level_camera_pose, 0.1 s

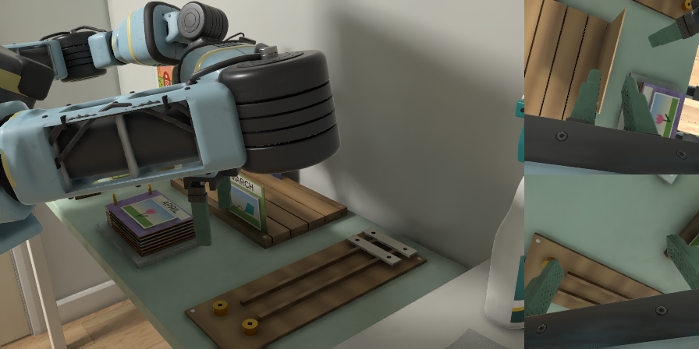R -91 401 773, 0 100 1, 19 -1 98, 110. L -73 326 950, 20 85 -48, -77 -17 -62, 24. Base. Camera 1278, -2 39 92, 100 5 0
R477600443500600501519499598110 L482581488520585452423483438024 B500500500

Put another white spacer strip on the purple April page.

R487601438500600500503500600110 L486585478526586457420494440024
